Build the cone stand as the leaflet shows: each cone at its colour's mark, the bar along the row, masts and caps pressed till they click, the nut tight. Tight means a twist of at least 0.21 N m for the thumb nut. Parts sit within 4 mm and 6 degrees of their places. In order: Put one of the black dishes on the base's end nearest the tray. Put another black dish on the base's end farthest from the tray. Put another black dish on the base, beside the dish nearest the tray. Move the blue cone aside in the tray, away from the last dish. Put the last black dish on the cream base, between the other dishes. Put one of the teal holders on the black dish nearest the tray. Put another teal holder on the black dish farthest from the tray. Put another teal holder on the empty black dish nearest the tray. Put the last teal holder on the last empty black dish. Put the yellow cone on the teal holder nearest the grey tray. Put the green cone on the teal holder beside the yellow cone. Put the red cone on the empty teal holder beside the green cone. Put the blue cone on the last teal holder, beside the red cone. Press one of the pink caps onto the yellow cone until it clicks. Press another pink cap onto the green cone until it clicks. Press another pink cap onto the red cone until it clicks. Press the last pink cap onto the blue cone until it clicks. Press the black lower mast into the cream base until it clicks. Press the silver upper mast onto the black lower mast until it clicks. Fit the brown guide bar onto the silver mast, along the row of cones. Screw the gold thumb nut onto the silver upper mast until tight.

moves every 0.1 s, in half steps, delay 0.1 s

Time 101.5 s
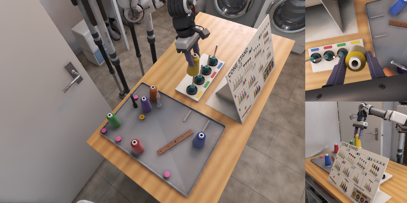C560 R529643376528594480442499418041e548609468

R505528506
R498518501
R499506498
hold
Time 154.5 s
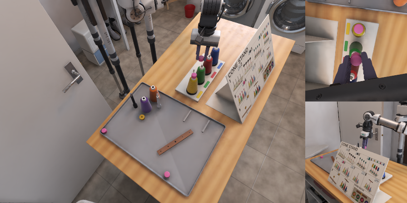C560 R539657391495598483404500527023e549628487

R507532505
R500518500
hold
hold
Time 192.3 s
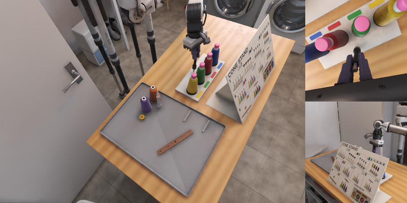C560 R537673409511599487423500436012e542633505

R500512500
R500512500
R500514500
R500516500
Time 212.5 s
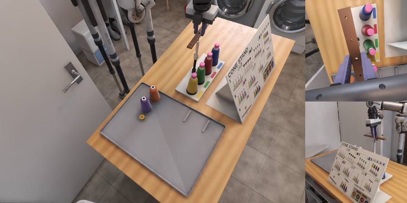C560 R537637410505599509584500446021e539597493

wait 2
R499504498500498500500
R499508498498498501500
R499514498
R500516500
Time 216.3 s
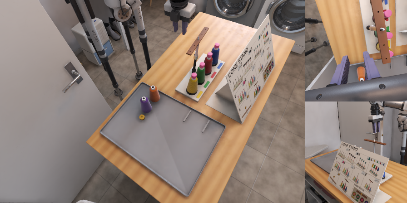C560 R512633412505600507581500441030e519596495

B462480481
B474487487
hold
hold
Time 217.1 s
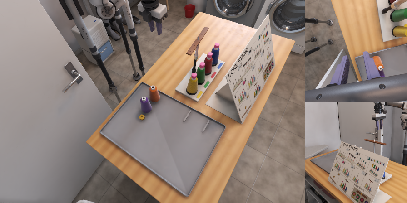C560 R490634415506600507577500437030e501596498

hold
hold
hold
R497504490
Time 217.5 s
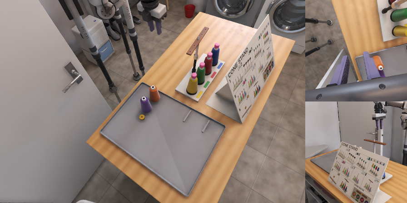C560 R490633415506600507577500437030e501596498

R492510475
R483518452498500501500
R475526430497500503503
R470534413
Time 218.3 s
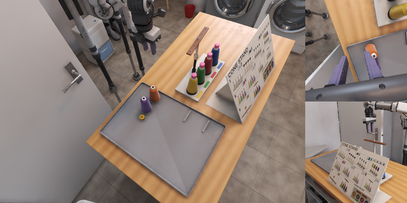C560 R482643392504600505577501436035e503597475

R467552407496500501504
R467556410496500501500
R468556412496500501500
R471562415497502503500
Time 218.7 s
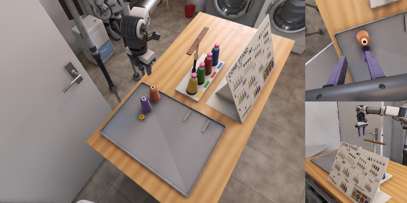C560 R475653373502600504577500436039e502601456

R472566416497502503500
R473572421496500501500
R476578427496500501500
R479586437
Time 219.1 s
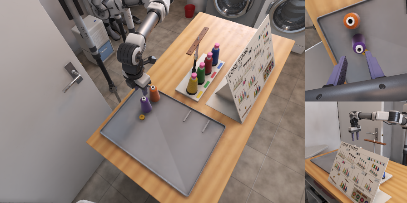C560 R470665358501600503577501436039e499608440

R484590446497500503500
R488590461
R494584477e496554477
R497564490497500500500e501542489
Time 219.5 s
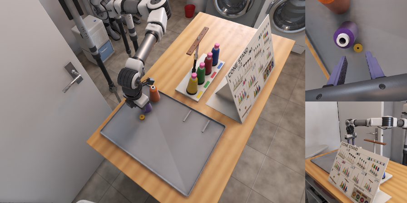C560 R465685345500600501577501436039e495618429

R499542498e503524497
R500520500
hold
hold
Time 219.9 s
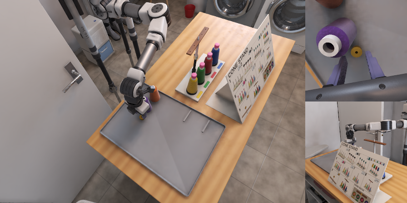C560 R465695344500600500577500436039e495624428

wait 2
R500508500
R500518500
R500532500
R501538502
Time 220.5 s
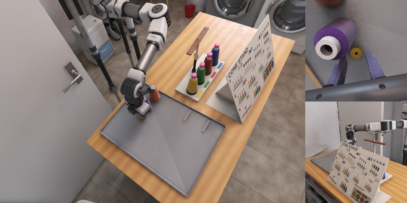C560 R465697343500600500577500436039e496625428

R501534502
R500520500500500500461
R499510498
R500506500
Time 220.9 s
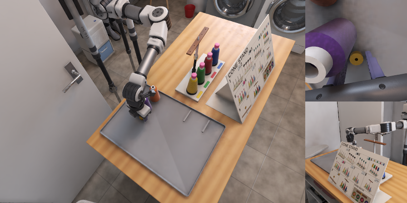C560 R465703344500600500577500436039e496628427

hold
hold
hold
hold
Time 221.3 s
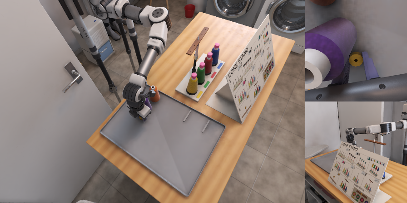C560 R465704344500600500577500436027e496629427

hold
R500488500
R500472500
R500444500
R501422502
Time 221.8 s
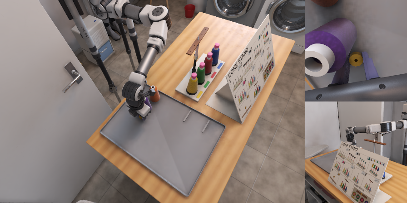C560 R465700344500600500577500436027e496627427

R508404506
R514398514
R526400525
R538406533
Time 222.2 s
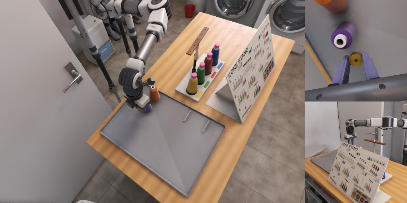C560 R467680345500600500577500436027e496618430

R546412543500498500500
R552416547
R556422552
R560428554503498500500e514474558
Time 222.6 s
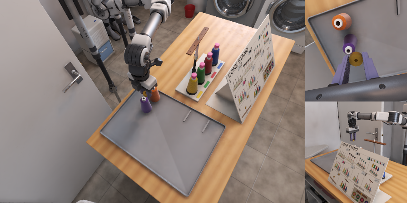C560 R475664353500600499577500436027e499608441

R563434557e514478558
R564436559500496500500
R567438562
R568442563
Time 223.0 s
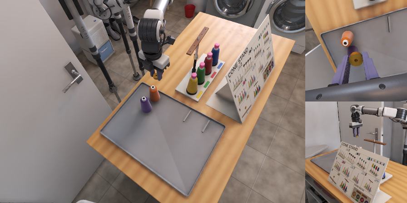C560 R490648366500600499578500438027e502603454

R570446562503498500500
R571450563503496500500
R572452565
R575456568500498500500
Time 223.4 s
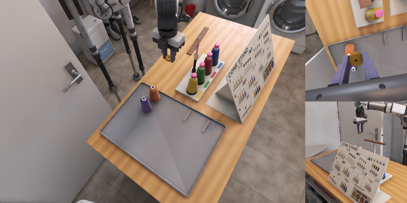C560 R502639378500600500579500439027e503598466

R575460568500498500500e502496553
R576464570500496500500e501500551
R577472571
R577478571502498499500
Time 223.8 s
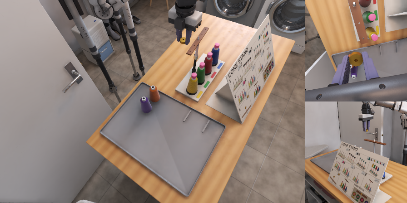C560 R518630392499600500580500441027e504597478

R572490565502498499500
R563506557
R546526543500498500500
R531538528
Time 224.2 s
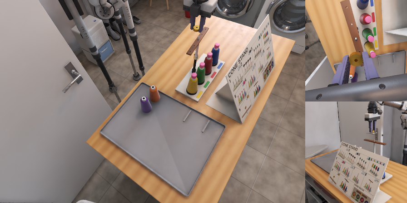C560 R534628407500600500581500442027e503597486

R514540514
R504532505
R500518500
R500506500
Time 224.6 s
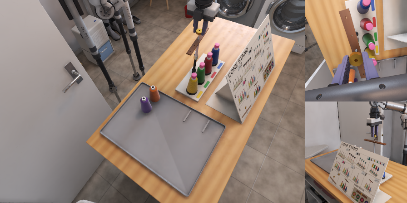C560 R537635409500600500582500442027e505601490

hold
hold
R500504500
R500510500
R500516500
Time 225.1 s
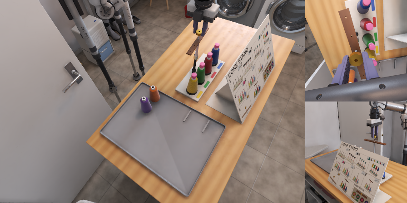C560 R537636409500600500582500442027e505602490

R500518500
R500518500
R500518500
R500516500
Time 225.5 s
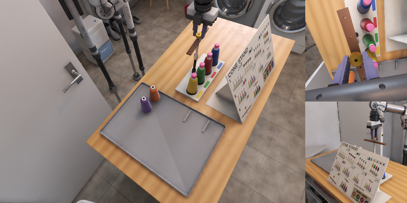C560 R537640409500600500582500442027e505603491

R500512500
R500506500
R500504500500502500500
R500502500500516500500
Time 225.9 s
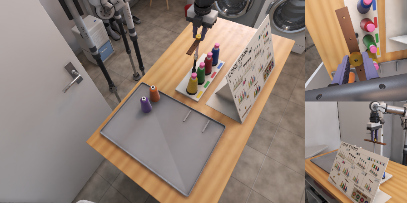C560 R537643409500600500582500442027e506604492

R500502500500536500500
R500502500500568500500
R500502500500596500500
R500502500500610500500
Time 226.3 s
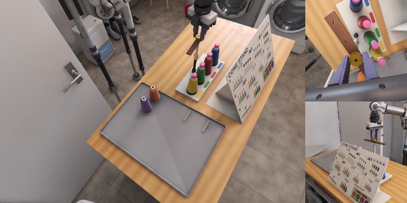C560 R537643409500600500557500418027e506606492

R500502500500612500500e502502499
R500502500500614500500
R500502500500614500500
R500502500500614500500e498496501
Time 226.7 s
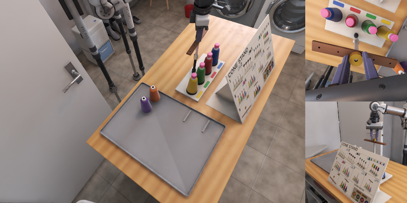C560 R537643409500600500491500400027e507607491

R500502500500612500500
R500502500500612500500
R500502500500612500500e503508497
R500502500501614502500e496488501
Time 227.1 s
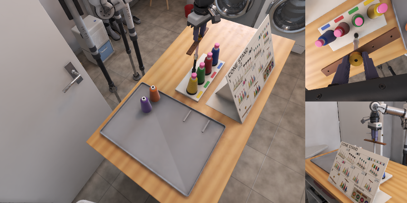C560 R537643409500600500416500446027e507608491

R500502500500614500500
R500502500500614500500
R500502500501612502500e498498501
R500502500501612502500
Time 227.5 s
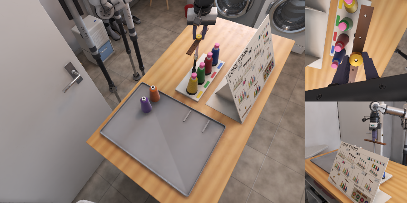C560 R537643409500600500403500524027e507608491

R500502500500612500500
R500502500500614500500e503510500
R500502500501614502500e496488501
R500502500500614500500
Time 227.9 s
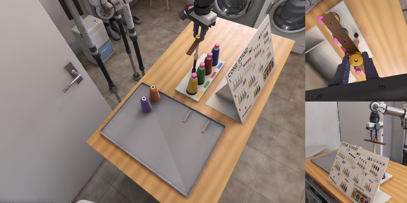C560 R537643409500600500441500581027e507609491

R500502500500612500500
R500502500500612500500e500496497
R500502500501614502500e497490500
R500502500500614500500
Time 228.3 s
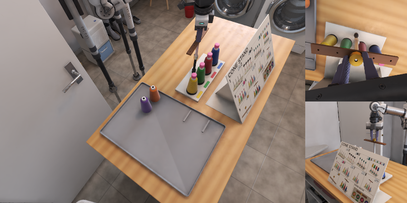C560 R537643409500600500517501599027e507608491

R500502500500608500500
R500502500500584500500
R500502500500556500510
R500502500502528499500
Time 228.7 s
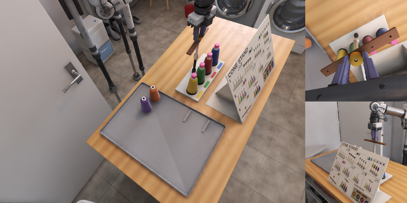C560 R537643409500600499581501558027e507610491

hold
R500502500500502500500
R500500500498498501500
R500498500500482500500
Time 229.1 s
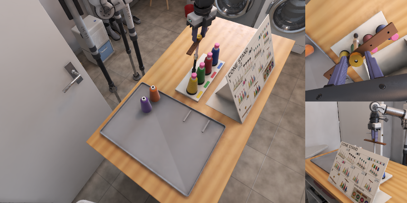C560 R537643409500600500586500551037e508610491

R500496500500462500500
R499496498500432500500
R500498500500406500500
R500500500500392500500
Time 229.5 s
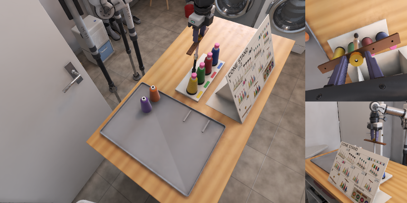C560 R537643409500600500570500572037e507609491

R500500500500388500500
R500500500500388500500
R500500500500388500500e488472505
R500500500500390500500
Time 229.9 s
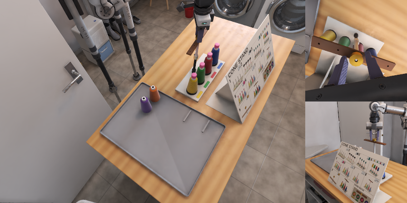C560 R537643409500600500489500599037e506605492

R500498500499390498500
R500500500499388498500
R500500500500388500500
R500500500500388500500e497494500
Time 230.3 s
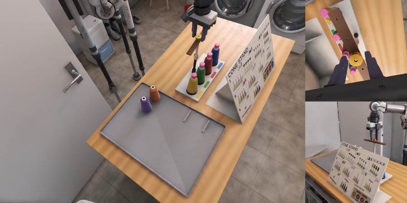C560 R537643409500600500428500569037e504599492

R500500500500388500500
R500500500500388500500e501506502
R500498500499388498500e503506500
R500500500499390498500
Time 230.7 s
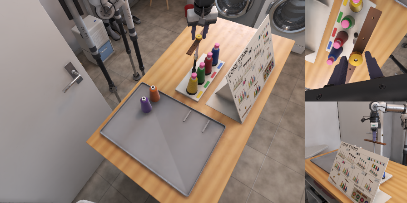C560 R537643409500600500401500486037e503598492

R502500499500390500500e500502503
R500500500500388500500
R500502500500388500500e498498501
R500500500500388500500e501506502
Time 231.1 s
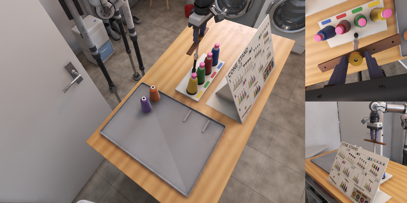C560 R537643409500600500440500420037e503598492

R500500500500388500500
R500500500500388500500e501502502
R500500500500388500500e501504502
R500500500500388500500
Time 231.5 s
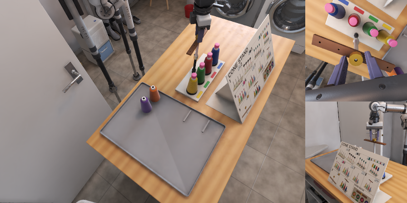C560 R537643409500600500516500401037e503598492

R500500500500388500500e500502500
R500498500500390500500
R500502500500394500463e497492500
R500500500502416499500
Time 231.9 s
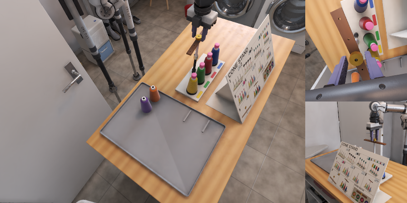C560 R537643409499600500581500442037e503598492

R500500500500444500500
R500500500500472500500
hold
hold
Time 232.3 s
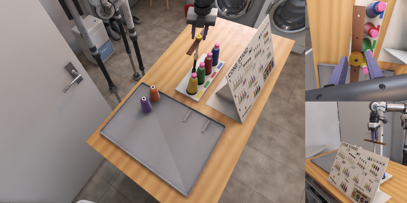C560 R537643409500600500596500473037e502595492

hold
hold
hold
hold
R500500500500516500500
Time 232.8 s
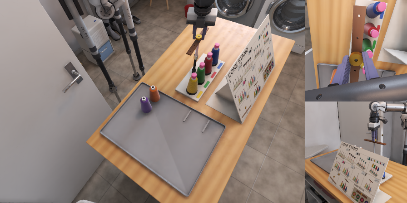C560 R537643409500600500596500473027e502595492

R500500500500538500500
R500500500500568500500
R500500500500594500500
R500500500500608500500
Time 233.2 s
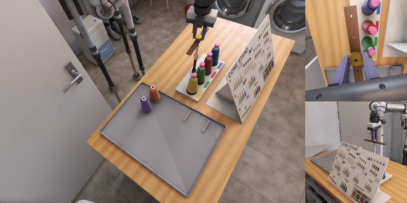C560 R537643409500600500590500457027e502597492

R500500500500612500500
R500500500500612500500
R500500500500610500500
R500500500500610500500
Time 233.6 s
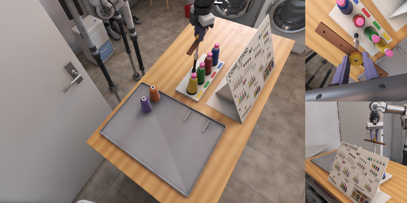C560 R537643409500600500526500403027e505602492

R500500500500612500500
R500500500500612500500
R500500500500610500500
R500500500500610500500e502504499
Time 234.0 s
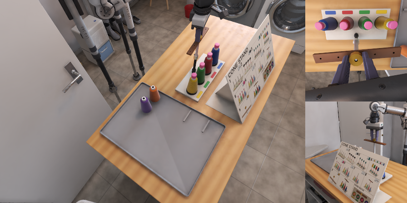C560 R537643409500600500449500414027e506606492

R500500500500612500500
R500500500500612500500
R500500500500610500500e500496497
R500500500501610502500e496486501
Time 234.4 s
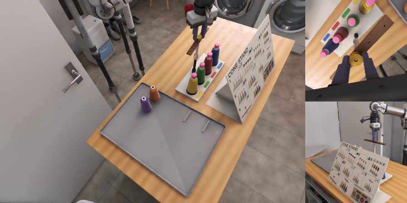C560 R537643409500600499403500475027e507609491

R498500501500612500500
R500500500500612500500
R500500500500610500500e499496498
R500500500500610500500
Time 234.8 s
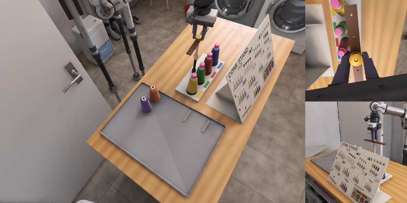C560 R537643409500600499410500543027e507608492

R498500501500612500500
R500500500500612500500e503508497
R500500500502612499500e496486498
R500500500502610499500
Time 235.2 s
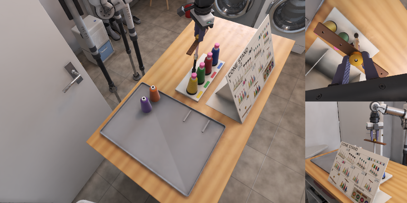C560 R537643409500600499467501594027e507609491

R500500500500610500500
R500500500500612500500
R500500500500608500500e500498500
R500500500502584499500e494480502
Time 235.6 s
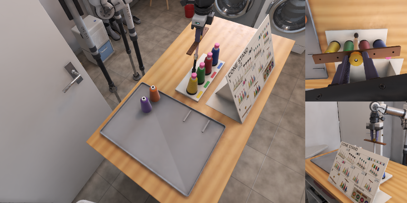C560 R537643409500600500553501585027e507610491

R500500500500554500510
R500500500500528500500
hold
hold
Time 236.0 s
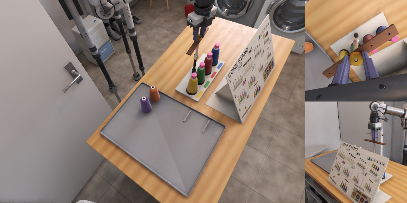C560 R537643409500600500584501554027e507608491

hold
hold
R500500500500498500500
R500500500500484500500
R500500500500464500500
